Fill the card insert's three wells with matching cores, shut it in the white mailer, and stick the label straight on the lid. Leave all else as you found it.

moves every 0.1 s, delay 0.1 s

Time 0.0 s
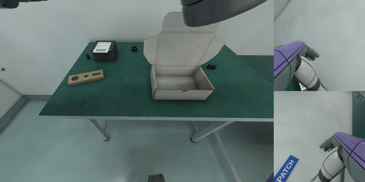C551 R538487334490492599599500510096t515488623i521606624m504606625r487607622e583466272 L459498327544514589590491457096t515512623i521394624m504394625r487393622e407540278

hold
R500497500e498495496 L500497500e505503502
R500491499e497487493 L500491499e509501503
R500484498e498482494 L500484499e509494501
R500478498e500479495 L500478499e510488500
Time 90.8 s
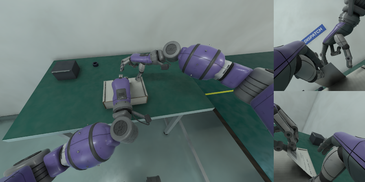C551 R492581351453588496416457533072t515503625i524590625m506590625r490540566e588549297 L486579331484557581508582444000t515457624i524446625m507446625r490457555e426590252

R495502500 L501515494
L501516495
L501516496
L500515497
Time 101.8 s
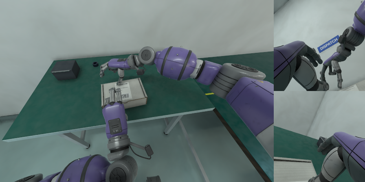C551 R467585345454588493414457527072t515503624i524590625m506590625r490540566e572550304 L483574307484539591516592464050t515486624i524421626m507421625r490460566e422594238

R500508500e499502500
Re500502499
hold
hold
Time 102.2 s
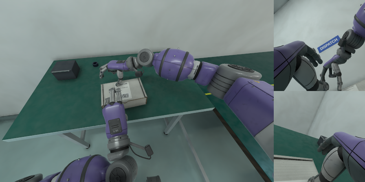C551 R466587345454589493414457527070t516505624i524590625m506590625r490540566e571550305 L483574307484538591516592464050t515486624i524421626m507421625r490460566e422594238

Rt499498500
hold
Rt498497500
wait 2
R501497500
R505487500t498496500
R514477501t499497500 L500500500
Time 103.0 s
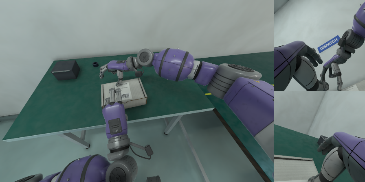C551 R466587345455589493413458527071t515504624i524590625m506590625r490540566e571550305 L483574307484539591516592464050t515486624i524421626m507421625r490460566e422594238

R523474500t500501500
R534476499t501502500e529487492
R541479499e534488488
R544479499e533491486
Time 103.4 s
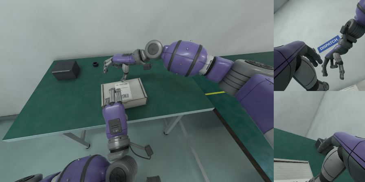C551 R476577345454589493414457527073t514502624i524590625m506590625r490540566e580545303 L483574307484538591516592464050t515486624i524421626m507421625r490460566e422594238

R543480499e531492484
R540481499e527492484
R538483499e524492485
R529488498
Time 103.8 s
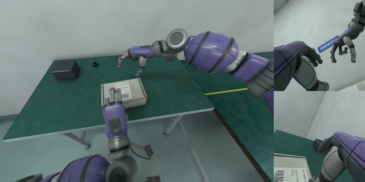C551 R494568344454588494414457527072t515503624i524590625m506590625r490540566e594541296 L483574307484538591516592464050t515486624i524421626m507421625r490460566e422594238

R520491499
R510495500
hold
hold
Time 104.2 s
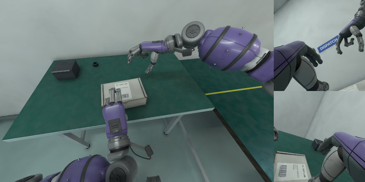C551 R503564344454588493414457527072t515503624i524590625m506590625r490540566e599539292 L483574307484539591516592464050t515486624i524421626m507421625r490460566e422594238

hold
hold
hold
hold
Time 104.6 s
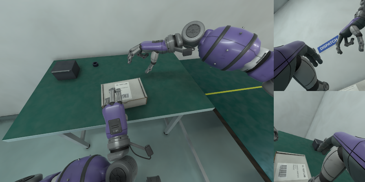C551 R503564344454588493414457527072t515503624i524590625m506590625r490540566e599539292 L483574307484539591516592464050t515486624i524421626m507421625r490460566e422594238

hold
hold
hold
hold
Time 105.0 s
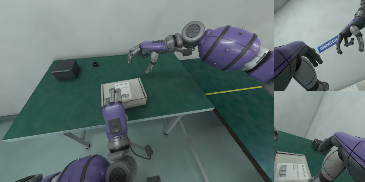C551 R503564344454588493414457527072t515503624i524590625m506590625r490540566e599539292 L483574307484539591516592464050t515486624i524421626m507421625r490460566e422594238

done
